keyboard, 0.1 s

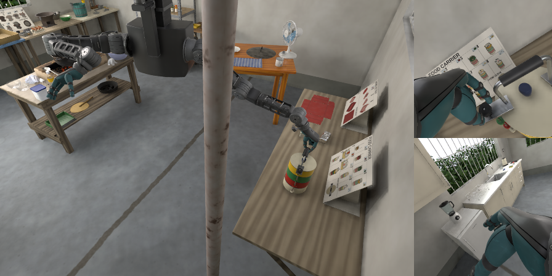R -662 571 943, -4 55 -83, -98 12 13, 96, tips 15 -12 123, 21 106 124, 4 106 125, -13 107 122. L 583 982 1015, 1 100 -1, -90 1 43, 5, tips 0 -31 125, 29 -58 126, 7 -45 70, -10 -42 62. Base. Camera 1219, 0 66 75, 100 1 0

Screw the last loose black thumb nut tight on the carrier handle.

L> z6 thumb 3 3 0 index -2 -3 0
